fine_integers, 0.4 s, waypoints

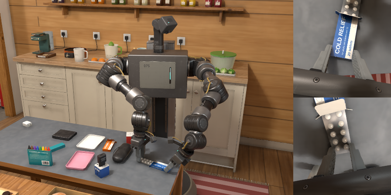R 570 -62 19, 0 0 -100, 92 -38 0, 29. L 632 84 18, -21 -53 -82, -93 38 -1, 43. Base. Camera 1830 126 810, -93 -12 -35, -13 99 1
57005,-6190,1876,-26107,-17475,-14,2899,63169,8393,1843,14461,-21604,4615,4250,0,0,0

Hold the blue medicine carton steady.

57398,-5310,1838,-26105,-17484,-20,2650,63173,8383,1762,14469,-21605,4627,3958,-9,2,-1
